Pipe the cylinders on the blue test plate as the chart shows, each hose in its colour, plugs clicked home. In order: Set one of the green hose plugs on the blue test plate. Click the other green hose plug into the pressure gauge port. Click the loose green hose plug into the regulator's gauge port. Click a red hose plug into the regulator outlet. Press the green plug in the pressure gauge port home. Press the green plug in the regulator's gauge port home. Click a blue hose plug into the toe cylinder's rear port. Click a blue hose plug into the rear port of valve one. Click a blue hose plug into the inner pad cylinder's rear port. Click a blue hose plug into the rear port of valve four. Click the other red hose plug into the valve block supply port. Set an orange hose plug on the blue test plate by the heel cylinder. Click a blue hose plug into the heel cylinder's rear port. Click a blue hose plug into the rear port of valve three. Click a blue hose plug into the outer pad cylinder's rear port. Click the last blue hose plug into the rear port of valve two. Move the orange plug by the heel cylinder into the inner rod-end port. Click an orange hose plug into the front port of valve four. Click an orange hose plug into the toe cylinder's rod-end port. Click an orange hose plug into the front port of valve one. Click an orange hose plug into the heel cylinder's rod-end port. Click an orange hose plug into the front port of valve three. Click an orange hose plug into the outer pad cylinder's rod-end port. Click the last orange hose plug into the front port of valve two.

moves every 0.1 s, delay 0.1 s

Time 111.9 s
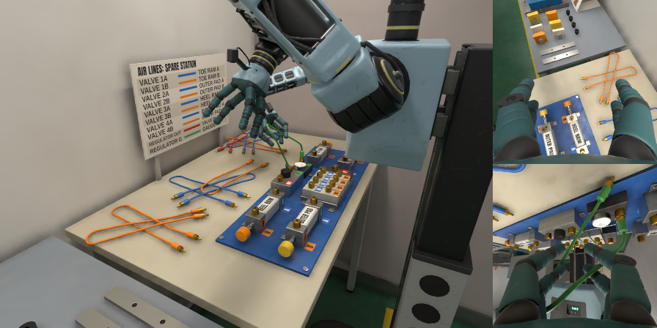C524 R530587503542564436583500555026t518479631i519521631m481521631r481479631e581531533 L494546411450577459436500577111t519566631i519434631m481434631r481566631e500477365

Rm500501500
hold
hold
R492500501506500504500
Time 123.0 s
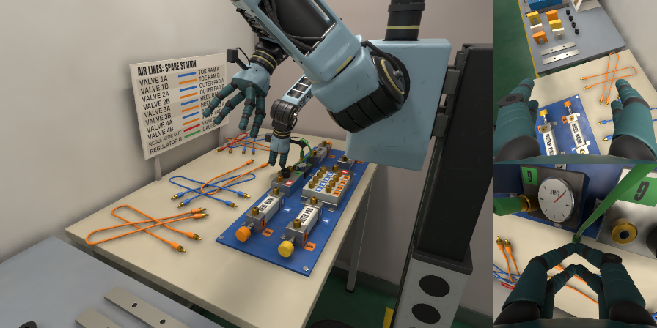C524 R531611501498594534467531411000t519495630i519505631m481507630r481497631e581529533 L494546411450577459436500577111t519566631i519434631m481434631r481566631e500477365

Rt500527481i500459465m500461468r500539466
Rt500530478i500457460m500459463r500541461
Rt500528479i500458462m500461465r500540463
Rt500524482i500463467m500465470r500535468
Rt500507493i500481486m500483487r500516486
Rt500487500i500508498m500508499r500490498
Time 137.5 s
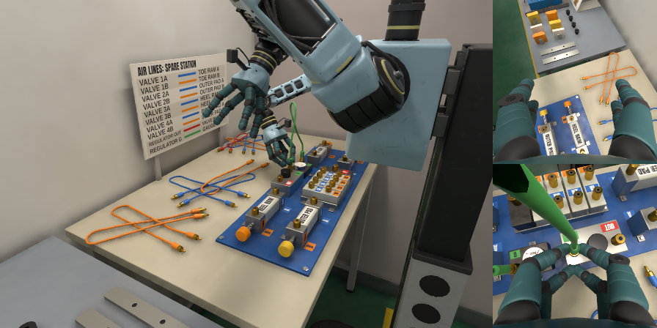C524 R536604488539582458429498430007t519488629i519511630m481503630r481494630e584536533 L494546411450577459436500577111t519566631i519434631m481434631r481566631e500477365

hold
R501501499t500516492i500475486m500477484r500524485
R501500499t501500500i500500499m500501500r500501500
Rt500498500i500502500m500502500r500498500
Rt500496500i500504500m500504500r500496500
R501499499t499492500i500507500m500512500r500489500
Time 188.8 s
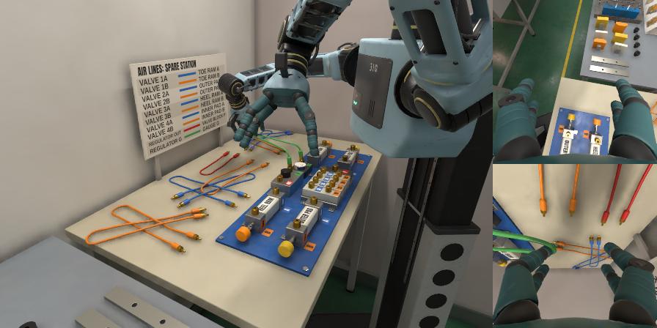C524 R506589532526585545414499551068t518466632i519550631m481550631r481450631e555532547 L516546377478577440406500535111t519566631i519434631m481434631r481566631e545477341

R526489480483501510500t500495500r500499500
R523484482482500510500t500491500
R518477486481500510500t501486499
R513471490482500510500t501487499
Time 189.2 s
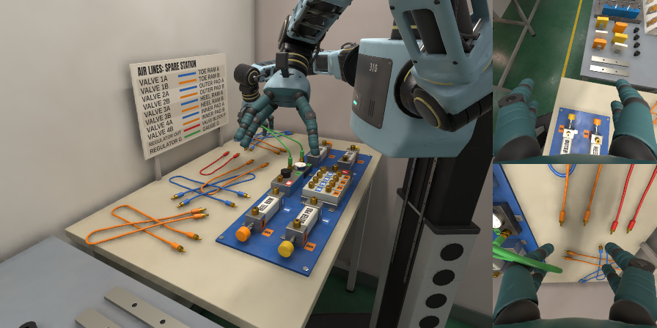C524 R514585526515594529414498551074t517460632i519551631m481551631r481449631e567529552 L517546377478577440406500535111t519566631i519434631m481434631r481566631e545477341

R509464493483500509500
R506460495485500508500t501495499
R504457497488500507500
R502456498491500505500
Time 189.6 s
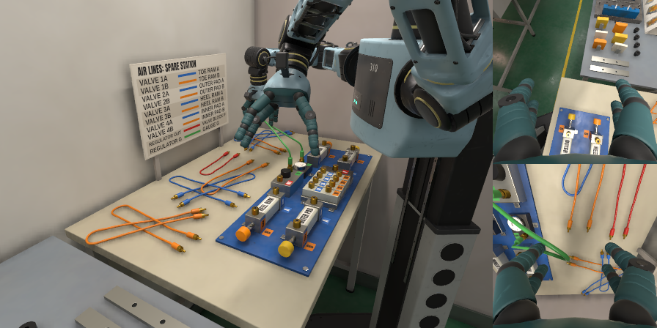C524 R516574524505599511414499551086t519449631i519551631m481551631r481449631e579524555 L517546377478577440406500535111t519566631i519434631m481434631r481566631e545477341

R501455499
R501455500
R499456501
R498461501
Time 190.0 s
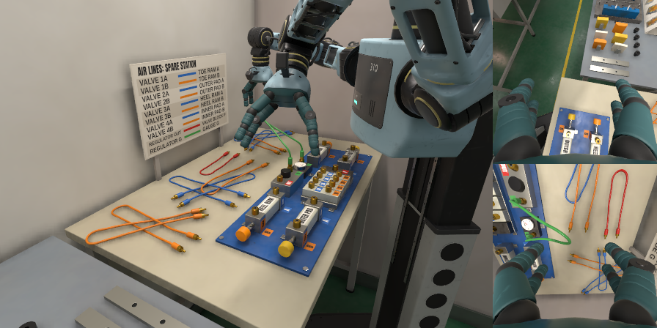C524 R516559524501600505414499551087t519448631i519551631m481551631r481449631e582522555 L517546377478577440406500535111t519566631i519434631m481434631r481566631e545477341

R499473500
R500485499
hold
R501498499
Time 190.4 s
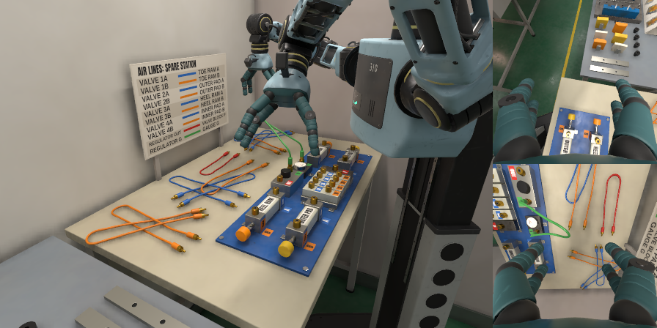C524 R516551524502600505414499551087t519448631i519551631m481551631r481449631e578522555 L517546377478577440406500535111t519566631i519434631m481434631r481566631e545477341

hold
hold
R498500502t500512500i500489500m500488500r500511500
R493501506
R485502512t500512500i500489500m500488500r500511500
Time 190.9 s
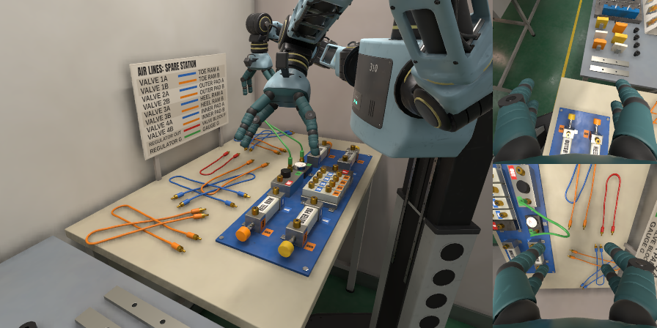C524 R515551524502600505414499551077t519454631i519547631m481547631r481453631e578522555 L517546377478577440406500535111t519566631i519434631m481434631r481566631e545477341

R477504519502500499500t500512500i500489500m500489500r500511500
R470506525506500497500t500512500i500489500m500488500r500511500
R465510529511500494500t500512500i500488500m500488500r500512500e465501492 Le500500499
R464516529515500492500t500512500i500488500m500488500r500512500e461500489
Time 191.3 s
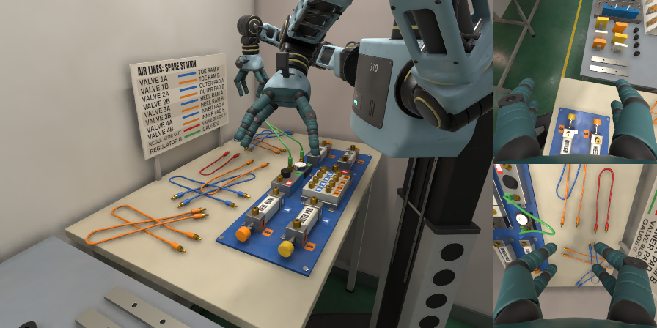C524 R507553531504600508414500551050t519469631i519534632m481533631r481465631e573523554 L517546377477577440406500535111t519566631i519434631m481434631r481566631e545477341

R465522527518500491500t500505500i500488500m500493500r500512500e460497486
R471529523520500490500t500505500i500494500m500494500r500506500e463500486
R476535519521500489500t500501500m500498500e464502484
R483541514522499489500t500508498i500491497m500489497r500509497
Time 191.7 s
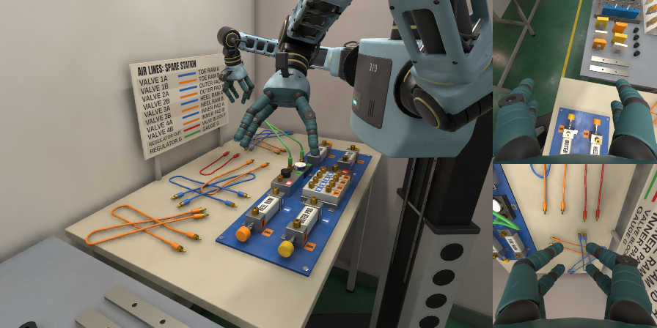C524 R496561541516595526414501551030t519477631i519523632m481524631r481477631e560522550 L517546377477577440406500535111t519566631i519434631m481434631r481566631e545477340

R487546510522499488500t500501499i500498499m500498499r500502499
R490549507522499489500t500507498i500489497m500489497r500511497e468510481
R492551504522499489500t500498501i500502501m500502501r500498501e465507477
R494551502521499489500e466509474
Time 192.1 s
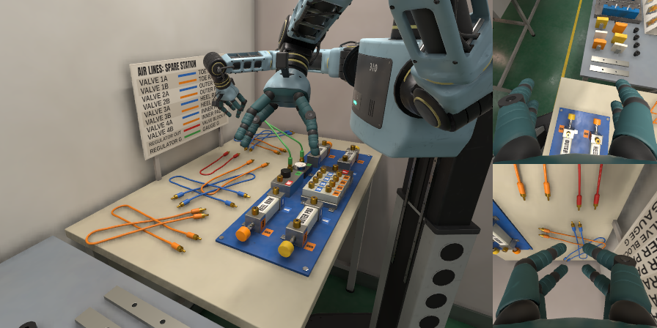C524 R491576545529583547414501551019t519482630i519517630m481517630r481483630e549525544 L517546377477577440406500535111t519566631i519434631m481434631r481566631e545477341

R496551501520499490500e467515472
R498551500517499491500
R499551499515499493500
R500543499
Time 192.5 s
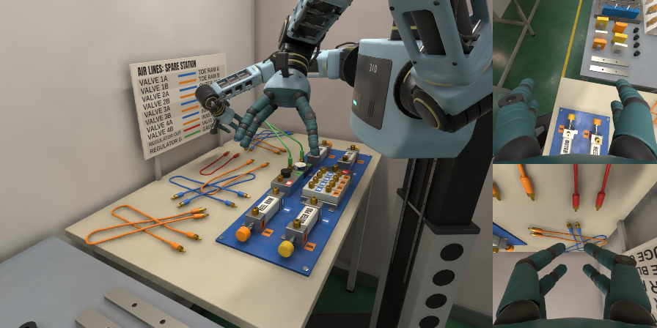C524 R490592546539567563414501551025t519479631i519520631m481520631r481479631e539529536 L517546377477577440406500535111t519566631i519434631m481434631r481566631e545477340

R500533499505499498500
R501521499
R501512499
R502505499500500501500
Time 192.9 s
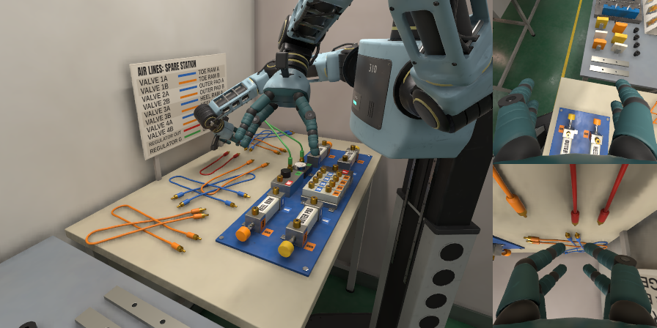C524 R490603546540561568414501551025t519479631i519521631m481520631r481479631e534536530 L517546377478577440406500535111t519566631i519434631m481434631r481566631e545477340

hold
hold
hold
R501502501i500499500
R502506502t500506498i500491497m500491497r500509497
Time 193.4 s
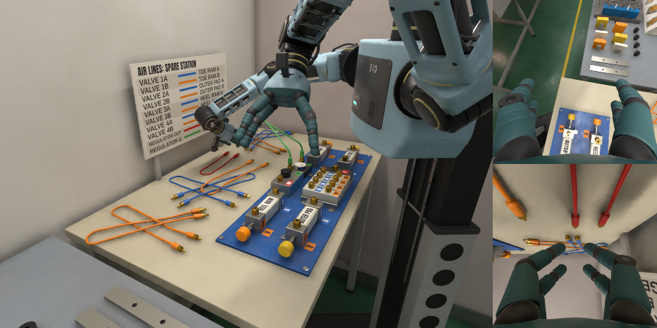C524 R490604546540562568414500551025t519479631i519521631m481520631r481479631e534536529 L517546377478577440406500535111t519566631i519434631m481434631r481566631e545477340

R503513504t500502500i500498500m500498500r500502500
R504519506t500508497i500489496m500489496r500512496
R505524507t500498501i500502501m500502501r500498501
R504526507500501500500t500498501
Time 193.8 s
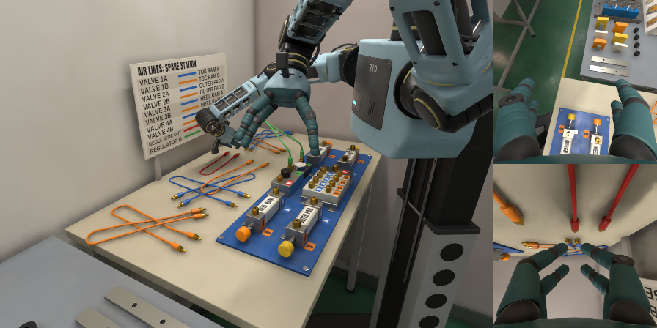C524 R490608547540562568414500551017t519483630i519516630m481516630r481484630e534538529 L517546377478577440406500535111t519566631i519434631m481434631r481566631e545477340

R504524504
R502519502
R502512500
R501507499
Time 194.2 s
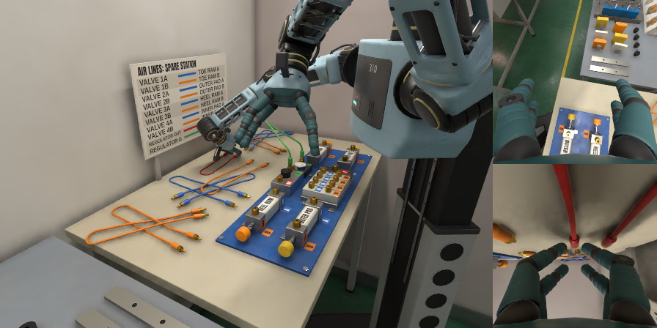C524 R491616549541561567415500552020t519481631i519517631m481518630r481482631e533543526 L517546377478577440406500535111t519566631i519434631m481434631r481566631e545477340

hold
hold
hold
hold
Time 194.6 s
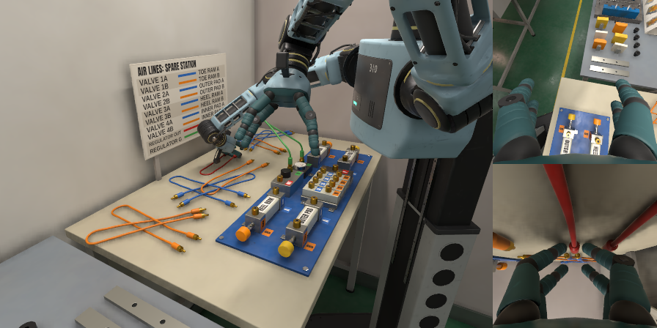C524 R491618549541562567415500552020t519481631i519518631m481518631r481482631e533544525 L517546377478577440406500535111t519566631i519434631m481434631r481566631e545477340

R501502499t500505500i500496500m500496500r500504500
R501503500
R501504500
Rt500505500i500495500m500496500r500504500
Rt500505500m500496500r500504500
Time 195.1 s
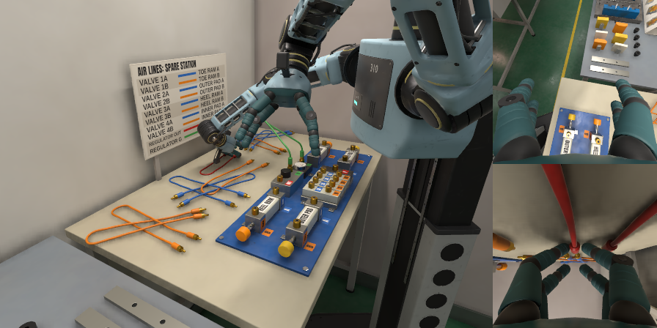C524 R491618549541561568415499552016t518485631i519517631m481514631r481485631e533544525 L517546377477577440406500535111t519566631i519434631m481434631r481566631e545477340

Rt500505500i500499500
Rt500501500m500496501r500504501
Rm500496501r500504501
Rm500496500r500504500
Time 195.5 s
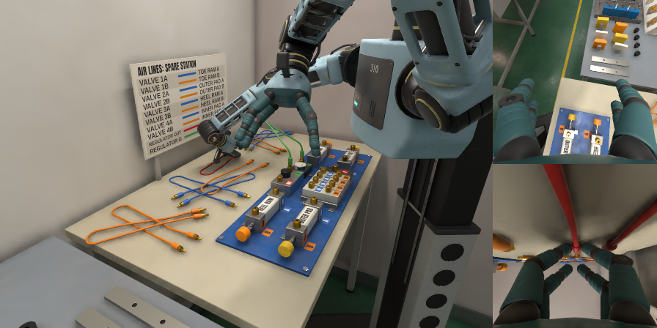C524 R491618549541561568415499552012t518489631i519517631m481510631r481489631e533544525 L517546377477577440406500535111t519566631i519434631m481434631r481566631e545477340

R501503500m500495500r500506500
R501501500t501507497i500490496m500490495r500510495
R501496499t501520490i500471486m500473483r500527483
R500484495501501502500t501530481i500457470m500461466r500539466
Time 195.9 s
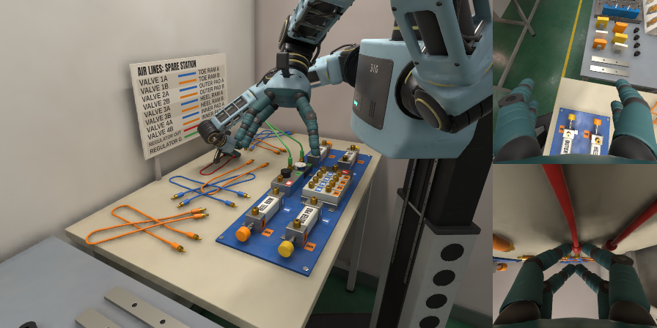C524 R491618549541561568415499552011t518490631i519516631m481506631r481494631e533544525 L517546377478577440406500535111t519566631i519434631m481434631r481566631e545477340

R499470488503504506500t500531479i500455465m500459462r500540462
R496458475506510515500t500526483i500460472m500464470r500535470
R493454463509516523500t500524485i500462474m500466472r500534472
R490456454511520529500t500527483i500458470m500463468r500537468e493477497
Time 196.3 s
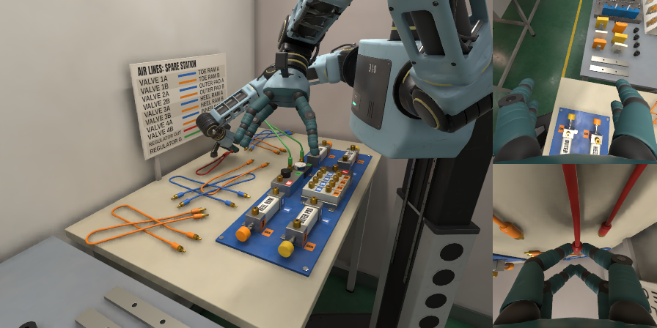C524 R490609545538563568418489557007t519492630i519515630m481505630r481496630e534540528 L517546377478577440406500535111t519566631i519434631m481434631r481566631e545477340

R489461450512523532500t500529480i500455465m500460463r500540463e487473489
R490467448513525534500e483472483
R492472447512527535500e483471480
R496477446511528535500e483472477 Le499501500
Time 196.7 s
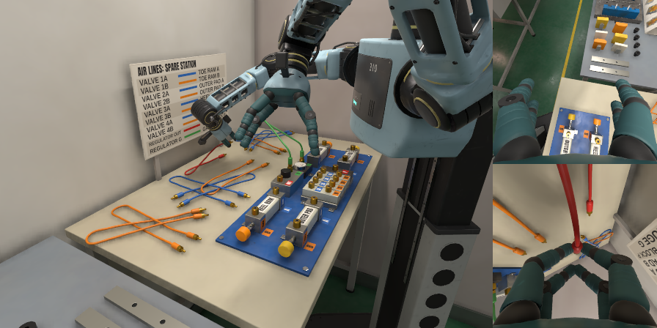C524 R486597529531567568445455570007t519492630i519515630m481505630r481496630e531531527 L517546377478577440406500535111t519566631i519434631m481434631r481566631e545477341

R499480445510528536500e485477477
R502486444510529536500e486481475
R505491443509529536500e488486476
R509496443508530536500e488488474
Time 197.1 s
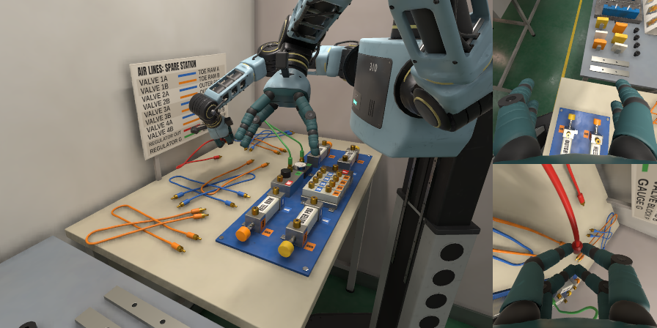C524 R485591510524570567492433574007t519492629i519515630m481505630r481496630e526523520 L517546377478577440406500535111t519566631i519434631m481434631r481566631e545477341

R512500444507530536500e489491474
R516502445506530536500e491492476
R521503447505530536500
R527504450504531536500e493495479
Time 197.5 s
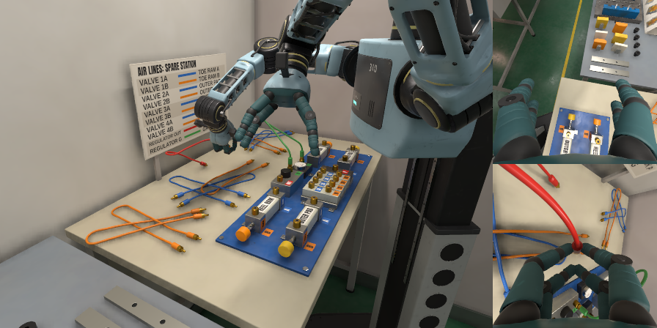C524 R488591492517573566543434562007t519492629i519515630m481505630r481496630e522519512 L517546377478577440406500535111t519566631i519434631m481434631r481566631e545477340

R532504454503531535500i501455464e495491481
R538503460502531534500e496492484
R544503466501531533500e498493490
R550502472500530532500e499496495
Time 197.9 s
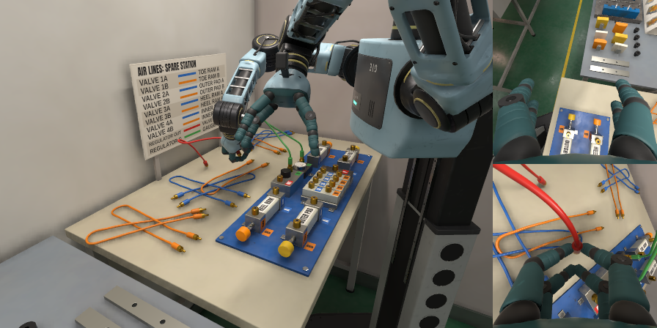C524 R498592477509576564583459537007t519492629i519515630m481505630r481496630e521517505 L517546377478577440406500535111t519566631i519434631m481434631r481566631e545477340

R555501476499529531500
R559501479499526527500
R560502481499522522500
R551504485499514514500t499529481i501455464
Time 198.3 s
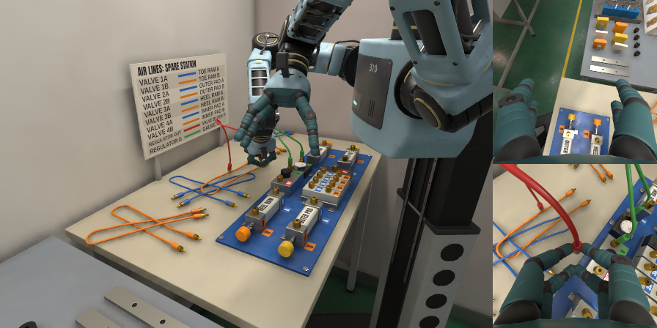C524 R516593469501578562599491509007t519492629i519515630m481505630r481496630e520516503 L517546377478577440406500535111t519566631i519434631m481434631r481566631e545477340

R539505490i501455464
R525505494i501455464
R514504497i501455464
R507503499500501499500t501524486i502460471m500465471r500535471
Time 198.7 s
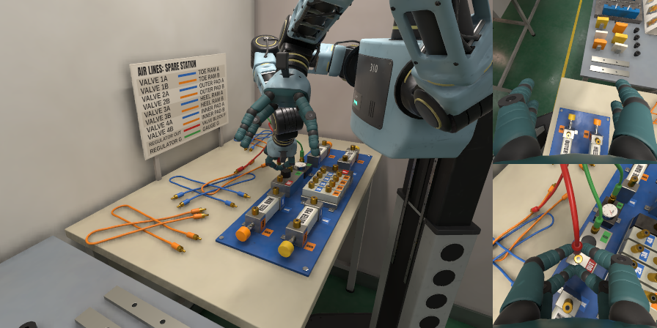C524 R528595465499579562600501500007t518492629i519515630m481505630r481496630e519518499 L517546377478577440406500535111t519566631i519434631m481434631r481566631e545477340

Rt501519490i502466479m500471479r500529479
R502500500t501514494i502474486m500478486r500522486
Rt500513495i502475488m500480488r500520488
Rt500513494i502475488
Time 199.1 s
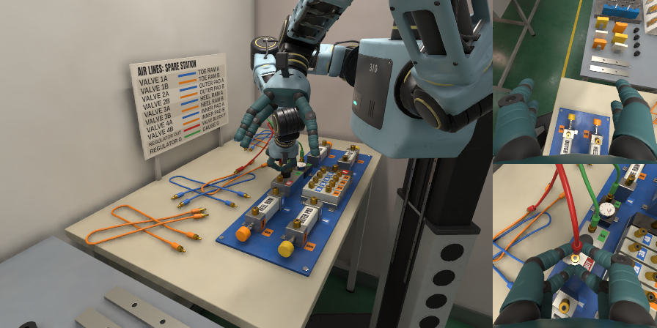C524 R529595465501579562600500499008t518491630i519515630m481505630r481495630e519518499 L517546377478577440406500535111t519566631i519434631m481434631r481566631e545477340

Ri502476488
Ri502476488
Ri502476488
Ri502476488
Ri502476488
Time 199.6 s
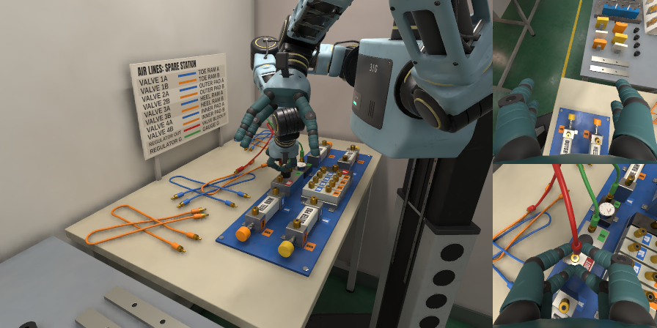C524 R529595465501579562600500499008t518490631i519515630m481505630r481495630e519518499 L517546377478577440406500535111t519566631i519434631m481434631r481566631e545477340

Ri502476488
Ri502476488
Ri502476488
Ri502476488
Ri502476488
Ri502476488
Ri502476488
Ri503476488
Ri503476488
Ri503476488
Ri503476488
Ri503476488
Ri503476488
Ri503476488
Ri503476488
Ri503476488
Ri503476488
Ri503476488
Ri503476488
Ri503476488
R501500500i503476488
R501503499502500501500i503476488
R500506497503500501500i503476488
R500510495506500502500i503476488e497505478
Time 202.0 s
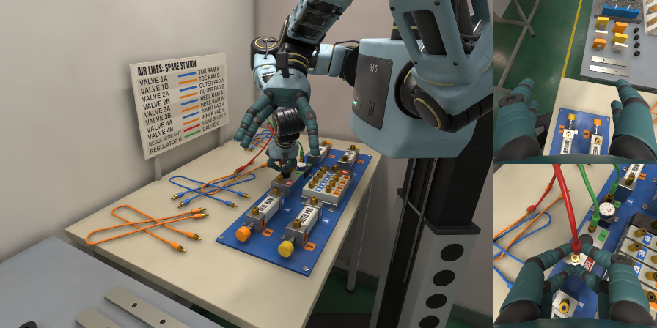C524 R529596465500578562600500499008t518490631i519515630m481505630r481495630e519519498 L517546377478577440406500535111t519566631i519434631m481434631r481566631e545477340

R499511493507500503500i503476488e497503472
R500510494506500503500i503476488e498500472
R500507495504500503500t500516492i503474486m500477486r500522486e499498479
R500506498t500519490i503470483m500473482r500527482
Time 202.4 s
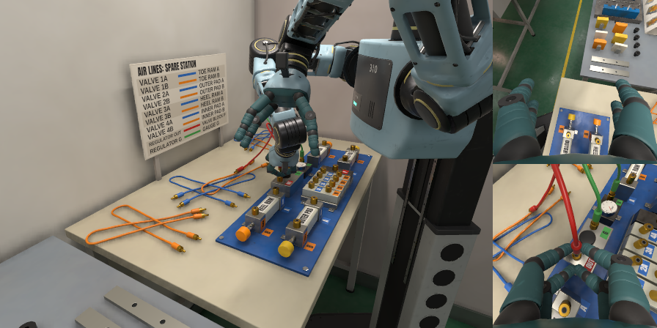C524 R528599463498573568600503499008t518490631i519515630m481505630r481495630e518520491 L517546377478577440406500535111t519566631i519434631m481434631r481566631e545477340

R501504500501500501500t500520490i503469482m500472481r500528481
R501504501t500514494i503476488m500479488r500520488
R501505501i503476488
R501506500i503476488
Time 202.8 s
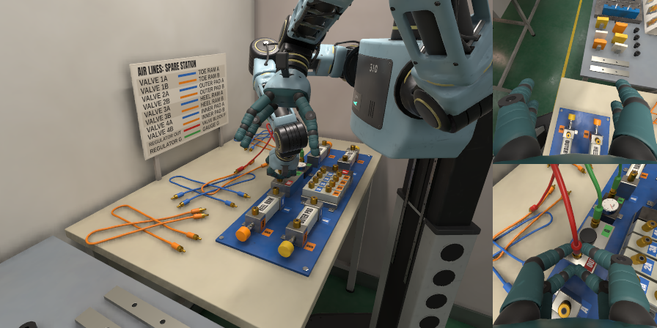C524 R528601463498573569600504499008t518490631i519515630m481505630r481495630e518520488 L517546377478577440406500535111t519566631i519434631m481434631r481566631e545477340

R501505500i503476488
Rt500516492i503474486m500477486r500522486
Rt500519490i503470483m500473482r500527482
R501502501t500522487i503465478m500469477r500531477
